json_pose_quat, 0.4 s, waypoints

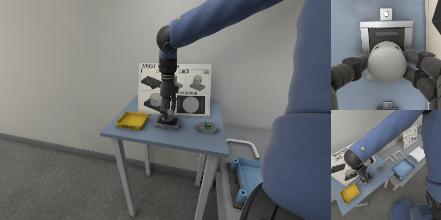R 623 -446 948, 0 0 -100, 58 -82 0, 49, tips 0 -36 176, 15 36 178, -15 35 178. Head -37 30. Camera 127 -61 1329, 69 -52 -50, -60 -80 0
{"arm": {"position": [0.623, -0.446, 0.948], "rotation": [0.000, 0.953, 0.303, 0.000], "gripper": 0.049, "thumb": [0.000, -0.036, 0.176], "index": [0.015, 0.036, 0.178], "middle": [-0.015, 0.035, 0.178]}, "head": [-0.641, 0.517]}

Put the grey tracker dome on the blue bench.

{"arm": {"position": [0.623, -0.445, 0.972], "rotation": [0.000, 0.954, 0.300, -0.001], "gripper": 0.034, "thumb": [0.000, -0.020, 0.172], "index": [0.015, 0.023, 0.175], "middle": [-0.015, 0.023, 0.175]}}
